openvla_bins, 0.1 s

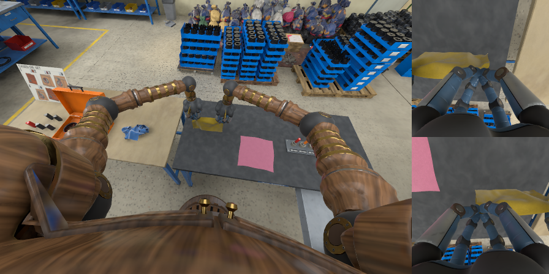R 117 -119 972, -5 49 87, -59 -72 37, 2, tips 0 -12 179, 12 -4 177, 0 9 180, -11 1 180. L -79 -145 987, 5 51 86, -80 53 -26, 5, tips 0 11 179, 11 1 178, 0 -14 180, -7 -2 179. Base. Camera 1743, 0 -50 -86

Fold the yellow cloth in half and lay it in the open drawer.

128 128 128 128 128 128 0 128 128 128 128 128 128 128 128 128 128 128 128 128 128 128 128 128 128 0 128 128 128 128 128 128 128 128 128 128 128 128 128 128 128
